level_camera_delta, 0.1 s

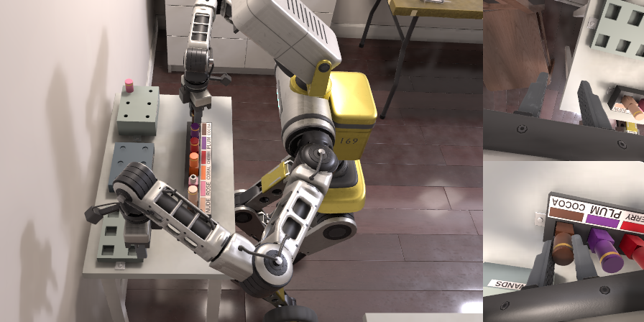R -54 1064 1060, -1 100 0, 43 0 -90, 23. L -137 947 557, 0 100 0, -3 0 100, 40. Base. Camera 1153, 6 76 64, 100 -8 0

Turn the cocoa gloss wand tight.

R501500500500560499495 L500500500500500500500 B500500500
